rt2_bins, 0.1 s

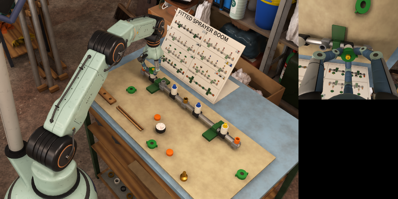R 597 222 94, 1 0 -100, 35 94 0, 32, tips 0 -24 146, 21 12 146, -21 12 146. Base. Camera -195 -682 1104, 46 54 -71, 76 -65 0

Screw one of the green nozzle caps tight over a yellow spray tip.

0 128 128 128 128 128 87 224 128 128 128 128 128 128 128 128 128 128 128 128
